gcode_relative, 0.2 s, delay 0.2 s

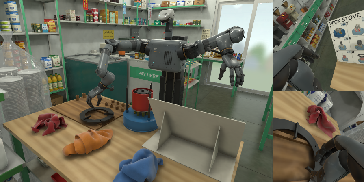R 657 -239 75, -10 -15 -98, 86 -52 -1, 23, tips 17 27 123, 25 67 125, 6 67 125, -14 67 121. L 399 522 332, 0 0 -100, -70 -71 0, 96, tips 17 13 122, 29 -106 123, 6 -107 125, -18 -107 121. Camera 1417 636 579, -78 -53 -33, -57 82 2

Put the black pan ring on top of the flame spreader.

T1 G91 G1 X-0.8 Y-0.1 Z-5.3 A0.0 B0.0 C0.0 S24.1
